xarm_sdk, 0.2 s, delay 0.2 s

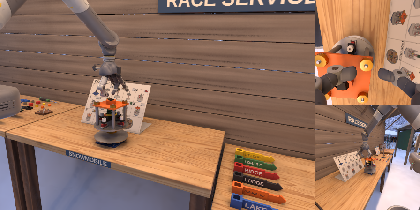R 633 -96 236, 0 -1 -100, 100 -2 0, 38, tips 0 -32 158, 30 124 157, 0 30 160, -30 125 157. Base. Camera -290 -714 496, 90 34 -27, 36 -93 5
arm.set_servo_cartesian([633.3, -96.3, 235.7, -179.9, 0.4, 88.6])
arm.set_gripper_position(212)
arm.move_thumb(0.0, -31.7, 157.8)
arm.move_index(30.3, 124.4, 157.2)
arm.move_middle(0.0, 29.5, 159.8)
arm.move_ring(-30.3, 124.9, 156.9)
base.move(0.0, 0.0, 0.0)

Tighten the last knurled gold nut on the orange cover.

arm.set_servo_cartesian([632.7, -95.7, 232.5, -180.0, 0.4, 89.2])
arm.move_thumb(0.0, -32.3, 157.4)
arm.move_index(30.3, 123.7, 157.9)
arm.move_middle(0.0, 30.0, 159.7)
arm.move_ring(-30.3, 124.8, 157.0)
